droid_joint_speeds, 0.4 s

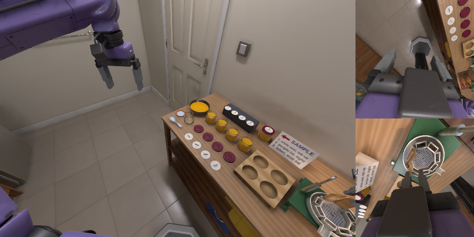R joints 131 13 -60 101 64 -60 24, 323 -612 176, 1 -1 -100, -99 10 -1, 22. L joints 151 34 49 82 -1 -123 75, 494 228 482, 0 0 -100, 0 -100 0, 94. Torso joints 810. Base. Camera 131 9 708, 70 8 -71, 11 -99 0

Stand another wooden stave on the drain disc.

[0.24, 0.11, -0.44, 0.53, 0.07, 0.16, -0.26, 0.77, 0.00, 0.01, 0.00, 0.00, 0.00, 0.00, 0.00, 0.00, 0.000, 0.000, 0.000, 0.000]
